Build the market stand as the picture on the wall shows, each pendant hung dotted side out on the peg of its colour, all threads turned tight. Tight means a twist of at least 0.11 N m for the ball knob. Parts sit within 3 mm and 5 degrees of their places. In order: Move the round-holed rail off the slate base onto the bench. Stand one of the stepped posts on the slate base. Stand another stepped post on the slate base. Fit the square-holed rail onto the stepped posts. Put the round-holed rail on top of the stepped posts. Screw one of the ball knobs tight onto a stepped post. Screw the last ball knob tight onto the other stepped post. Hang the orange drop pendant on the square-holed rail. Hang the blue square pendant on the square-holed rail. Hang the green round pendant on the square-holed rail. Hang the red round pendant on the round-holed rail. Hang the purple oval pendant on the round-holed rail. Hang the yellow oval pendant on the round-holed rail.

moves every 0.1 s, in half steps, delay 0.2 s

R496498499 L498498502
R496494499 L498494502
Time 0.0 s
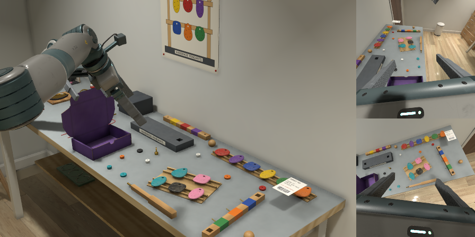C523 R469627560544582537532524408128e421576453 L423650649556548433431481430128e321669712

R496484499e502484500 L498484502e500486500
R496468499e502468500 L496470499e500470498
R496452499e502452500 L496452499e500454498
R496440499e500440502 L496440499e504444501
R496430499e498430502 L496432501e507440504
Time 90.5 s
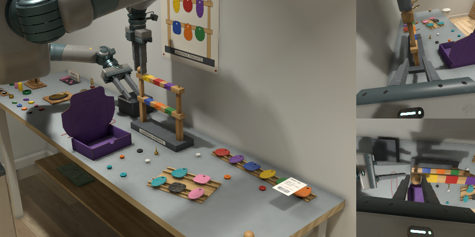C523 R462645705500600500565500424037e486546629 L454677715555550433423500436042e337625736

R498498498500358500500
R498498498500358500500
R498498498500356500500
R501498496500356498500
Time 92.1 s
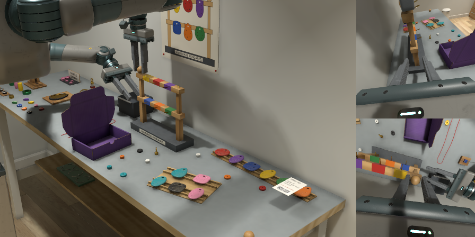C523 R462645705500600501421500561037e489557627 L454677715555550433423500436042e337625736

R498500498500440498489
hold
hold
R498498498500500500496
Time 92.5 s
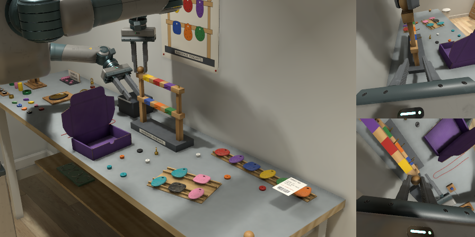C523 R462645705500600501400500510028e490559626 L454677715555550433423500436042e337625736

hold
hold
R499498496500502500500
R499498496500538500500
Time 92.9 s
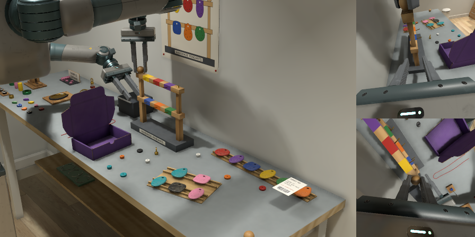C523 R462645705501600501400500509028e490559626 L454677715555550433423500436042e337625736

R499498496500584500500e495494503
R500498498500622500500
R500498498502638500500
R499498496502644500500
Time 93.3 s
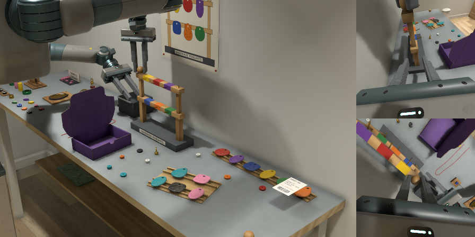C523 R462645705501600500407500536028e489558626 L454677715555550433423500436042e337625736

R499498496502646500500
R499498496502646502500e495488505
R500498498502644502500
R500498498502644500500
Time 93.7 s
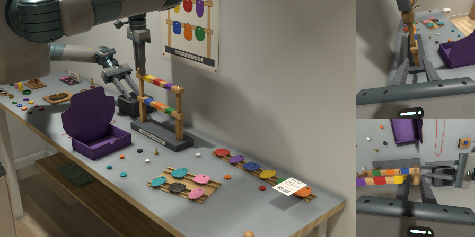C523 R462645705501600500465500594028e489556627 L454677715555550433423500436042e337625736

R498498498502644500500
R499498496502646500500
R499498496502646500500
R499498496502646500500
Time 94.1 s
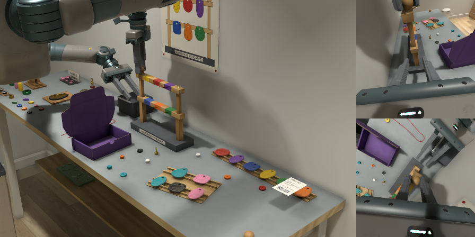C523 R462645705501600500547499588028e488554627 L454677715555550433423500436042e337625736

R499498496500646500500
R498498498500644500500
R498498498502644502500
R498498498502644500500e490482506
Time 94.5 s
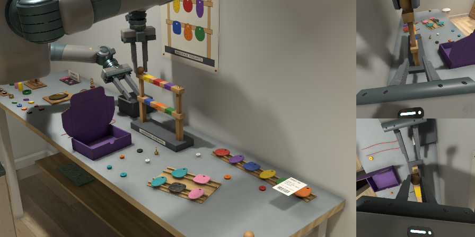C523 R462646705501600500597499522028e488552628 L454677715555550433423500436042e337625736

R499498496502646500500
R499498496502646500500
R499498496500646500500
R500498498500646500500
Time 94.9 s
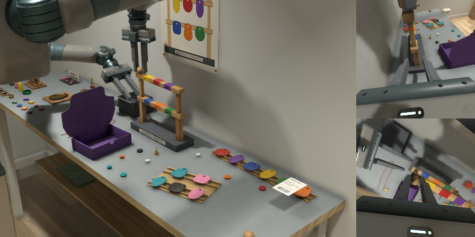C523 R462646705500600501581500442028e487549628 L454677715555550433423500436042e337625736

R500498498500646502500
R501498496502644500500e483474511
R499496496502644500500
R499496496500644500500
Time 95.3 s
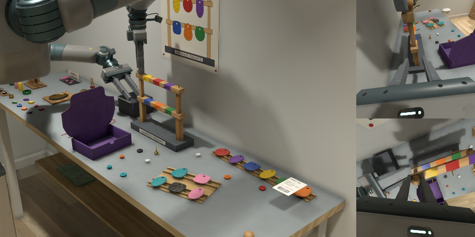C523 R462646705500600500509500400028e485545630 L454677715555550433423500436042e337625736

R498496498500616500500
R498496498500570500500
hold
hold
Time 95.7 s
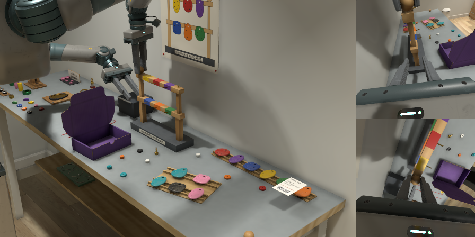C523 R462646705501600500437501422028e482540631 L454677715555550433423500436042e337625736

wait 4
R499496496
hold
hold
R499494496500500500510
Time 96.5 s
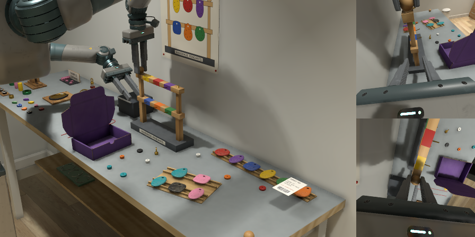C523 R462646705501600500432501426028e481539631 L454677715555550433423500436042e337625736

R499496496500500500509
R499496496
R501498496500472500500
R501498496500428500500
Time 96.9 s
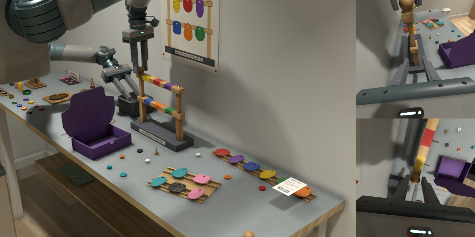C523 R462645705501600500432501426037e482539631 L454677715555550433423500436042e337625736

R501498496500388500500
R501498496500368500500
R499498496500360500500
R498498498500360500500
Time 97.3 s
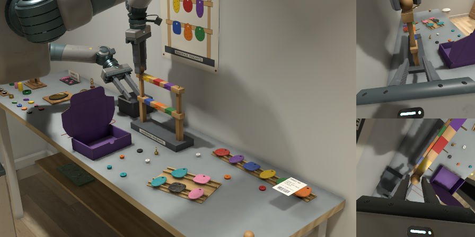C523 R462645705500600500469500405037e483541630 L454677715555550433423500436042e337625736

R498500498500358500500
R498498498500360498500
R499498496500360498500
R499498496500360498500
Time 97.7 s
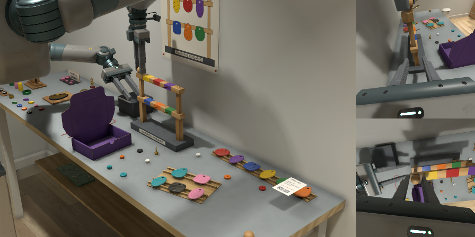C523 R462645705500600500549500413037e486546629 L454677715555550433423500436042e337625736

R499498496500358500500
R498498498500358500500
R498498498500360500500
R500498498500360500500e500514502
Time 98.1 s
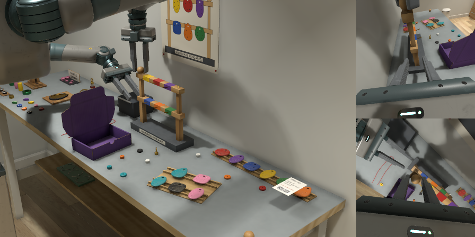C523 R462645705500600501597500477037e487549628 L454677715555550433423500436042e337625736

R501498496500360500500
R501498496500358498500
R499498496500358498500
R498498498498360498500
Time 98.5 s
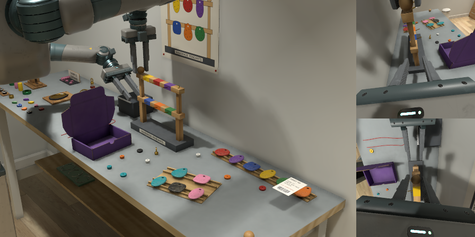C523 R462645705500600501583500556037e488552627 L454677715555550433423500436042e337625736

R498498498498360500500
R498498498498360500500
R499498496500358500500
R499498496500360500500
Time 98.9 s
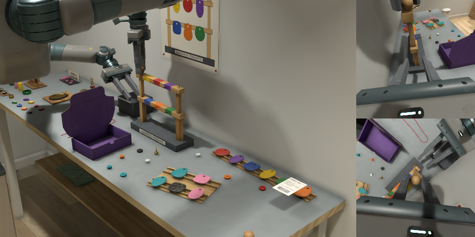C523 R462645705501600500515500599037e489554627 L454677715555550433423500436042e337625736

R499498496500360500500
R498498498500360498500
R498498498500358498500
R498498498500358498500
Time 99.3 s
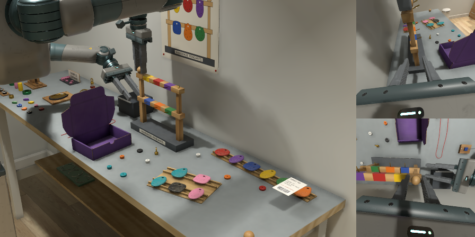C523 R462645705500600501437500578037e490557626 L454677715555550433423500436042e337625736

R499498496500388500500e497504503
R499500496500432500488
hold
hold
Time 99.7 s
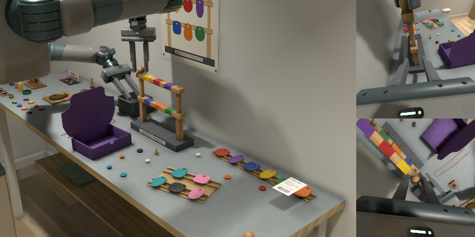C523 R462645705500600501401500514035e490558626 L454677715555550433423500436042e337625736

R500498498500528500500
R500500498500576500494
R500500498500618500500
R499498496500638500500
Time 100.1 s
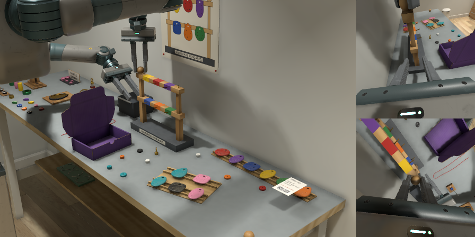C523 R462645705500600501401500515029e490558626 L454677715555550433423500436042e337625736

R499498496500644500500
R499498496500644500500
R499498496500644500500
R499498496500644500500e492488507
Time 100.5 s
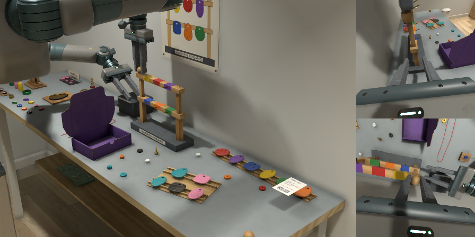C523 R462645705500600501441500581029e489557626 L454677715555550433423500436042e337625736

R499498496500646500500
R500498498502646500500
R501498496502646500500
R501498496502644500500
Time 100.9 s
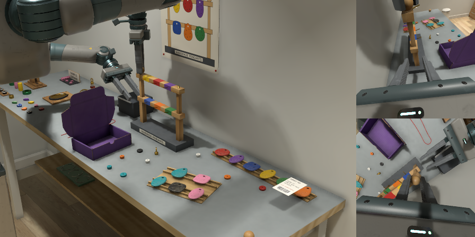C523 R462645705501600500522500598029e489555627 L454677715555550433423500436042e337625736

R499498496502644500500
R498498498502646500500e490484510
R498498498502646500500
R498498498500646500500
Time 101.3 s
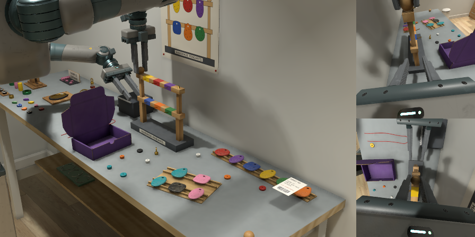C523 R462645705500600500588499548029e488553627 L454677715555550433423500436042e337625736

R501498496500644500500
R499498496500644500500
R501498496502644500500
R499498496502646500500
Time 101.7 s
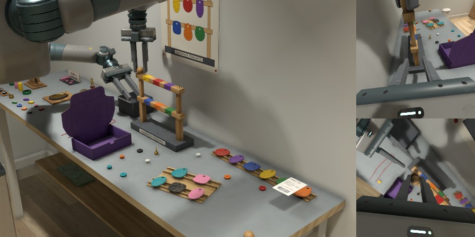C523 R462645705500600500594500465029e487550628 L454677715555550433423500436042e337625736

R498498498500646500500
R498498498500646500500
R498498498500646500500e481478514
R499498496502646500500
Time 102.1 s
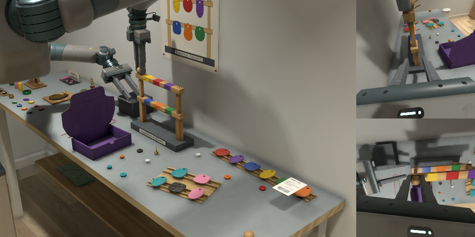C523 R462645705500600500535500406029e486547629 L454677715555550433423500436042e337625736

R499498496502644500500
R499498496502622500500
R500498498500578500500
R500498498500538500500
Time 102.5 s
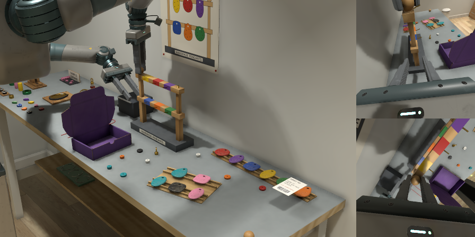C523 R462645705500600501453501412029e484542630 L454677715555550433423500436042e337625736

R500498498500512500500
hold
hold
hold
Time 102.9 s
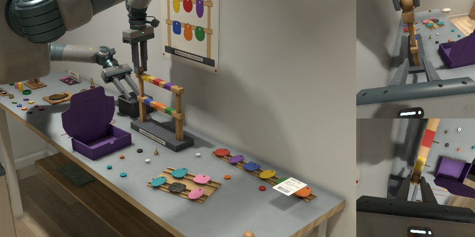C523 R462645705500600500433501426029e482540631 L454677715555550433423500436042e337625736

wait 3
R499500496500500500510
R499500496500500500508
hold
hold
R498498498500478500500
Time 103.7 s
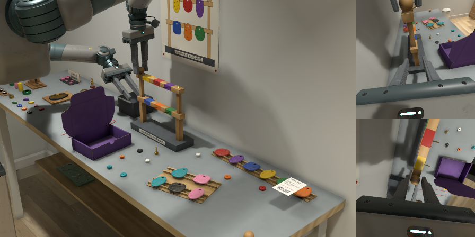C523 R462646705500600500433500426037e482540631 L454677715555550433423500436042e337625736

R498498498500432500500
R501498496500388500500
R501498496500362500500
R501496496500354498500
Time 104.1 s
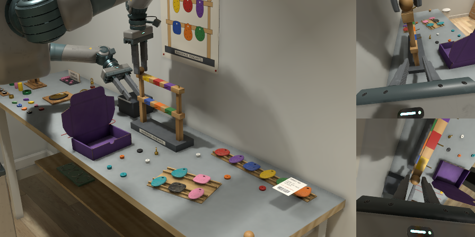C523 R462646705500600500450500413037e483541631 L454677715555550433423500436042e337625736

R498498498500352500500
R498498498500354500500
R499498496500356500500
R499498496500358500500
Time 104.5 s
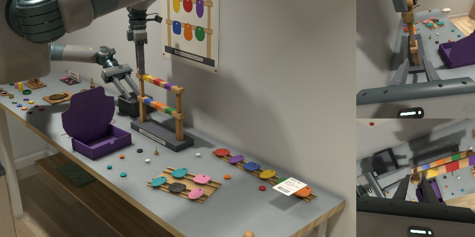C523 R462646705500600500532500405037e485546629 L454677715555550433423500436042e337625736

R499498496500358498500e505518497
R498498498500358500500
R498498498500356500500
R498498498500356500500
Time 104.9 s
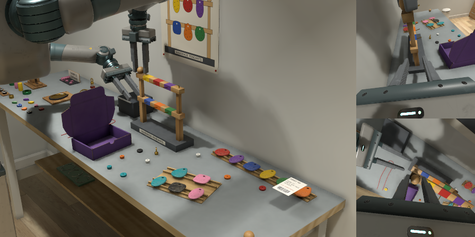C523 R462646705500600500592500461037e487550628 L454677715555550433423500436042e337625736

R498498498500356500500
R499498496500358500500
R501498496500358498500
R501498496500358498500
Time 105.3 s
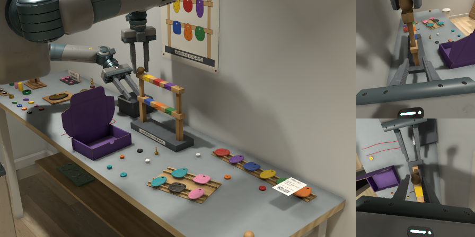C523 R462646705500600500590500543037e488553627 L454677715555550433423500436042e337625736

R499498496500356500500e500510500
R498498498498356500500
R498498498498358500500
R498498498500358500500
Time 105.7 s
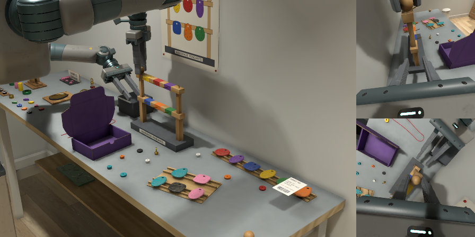C523 R462646705500600501529499596037e489555627 L454677715555550433423500436042e337625736

R499498496500358500500
R501496496500356500500
R499498496500382498500
R498500498500426498500
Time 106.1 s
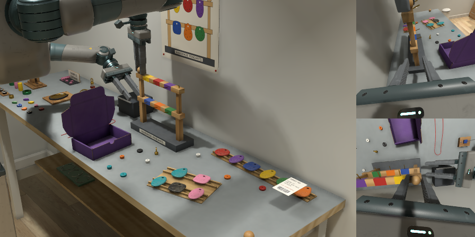C523 R462646705500600500448500585037e489557626 L454677715555550433423500436042e337625736

R498500498500468500488
hold
hold
R499498496
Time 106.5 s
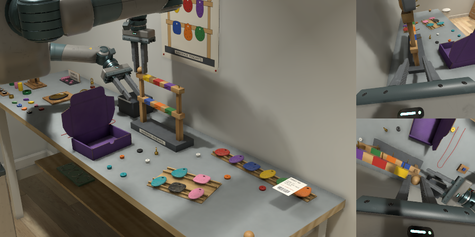C523 R462646705500600500417500556028e490558626 L454677715555550433423500436042e337625736

R499498496500526500495
R499498496500570500500
R499498496500612500500
R498498498502634500500e495490505
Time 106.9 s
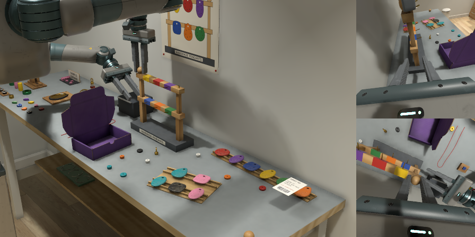C523 R462646705500600500421500562028e490558626 L454677715555550433423500436042e337625736

R499498496502640500500
R499498496502642500500
R498498498500644500500
R500498498500644500500
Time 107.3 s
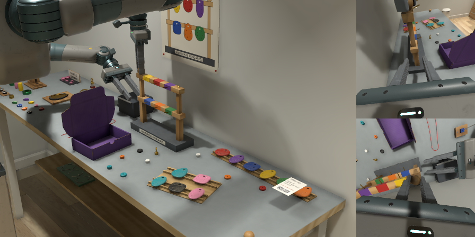C523 R462646705500600501486499599028e489556627 L454677715555550433423500436042e337625736

R498498498500644500500
R499498496502644500500
R499498496502644500500e495488503
R501498496502644500500
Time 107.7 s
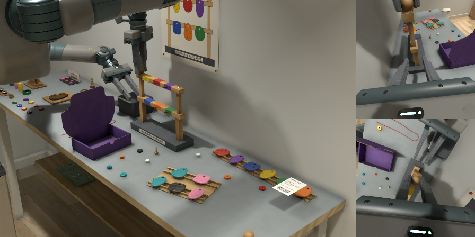C523 R462646705501600500565500576028e488555627 L454677715555550433423500436042e337625736

R501498496502644500500
R501498496502644500500
R498498498502640500500
R498498498500606500500
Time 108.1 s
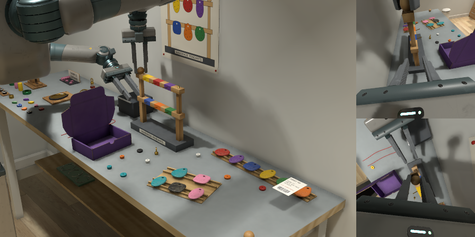C523 R462646705500600500600500502028e488552628 L454677715555550433423500436042e337625736

R498498498500560500500
hold
hold
hold
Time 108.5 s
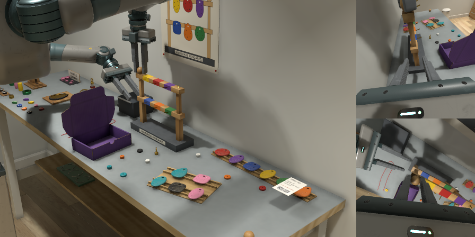C523 R462646705500600500586500448028e487550628 L454677715555550433423500436042e337625736

hold
R499498496500500500490
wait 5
R499498496500520500500e495496503
R499498496500538500500
R499498496500554500500
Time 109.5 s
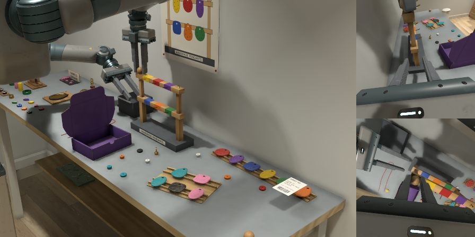C523 R462646705500600500585500447028e487550628 L454677715555550433423500436042e337625736

R498498498500558500500
R498498498500560500500
R500498498502558500500
R501496496502558500500
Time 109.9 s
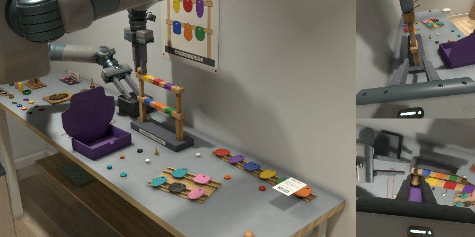C523 R462646705500600500565500424028e487549628 L454677715555550433423500436042e337625736

R499496496502558500500
R499496496500552500500
R498496498500546500500
R498496498500540500500
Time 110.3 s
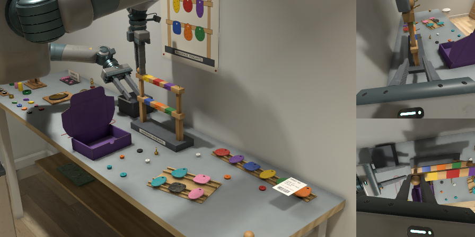C523 R462646705500600501536501407028e486547629 L454677715555550433423500436042e337625736

R499496496500538500500
R499496496500536500500
R499496496500536500500
R499496496500538500500
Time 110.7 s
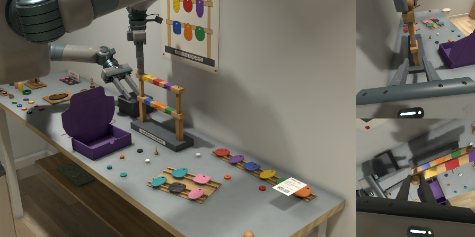C523 R462646705500600500512500401028e486546629 L454677715555550433423500436042e337625736

R498498498500538500500
R498498498500538500500
R498498498502538500500
R498498498502538500500
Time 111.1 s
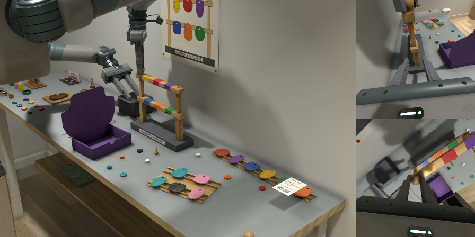C523 R462646705500600500490500400028e485545629 L454677715555550433423500436042e337625736

R499496496502536500500
R501496496500530500500
R499498496500500500500
hold
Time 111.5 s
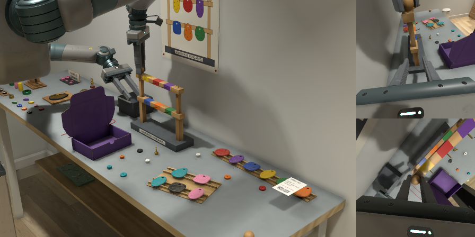C523 R462646705500600501469501405028e485544629 L454677715555550433423500436042e337625736

hold
hold
hold
R500498498500500500500
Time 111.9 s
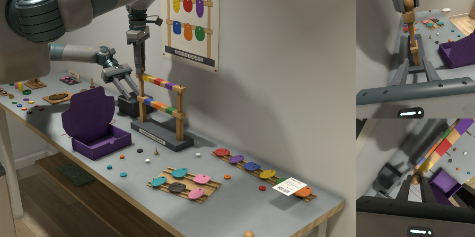C523 R462646705500600501471501404028e485544629 L454677715555550433423500436042e337625736

R500498498500506500500
R498498498500514500500
R499498496500520500500
R499498496500522500500
R499498496500518500500
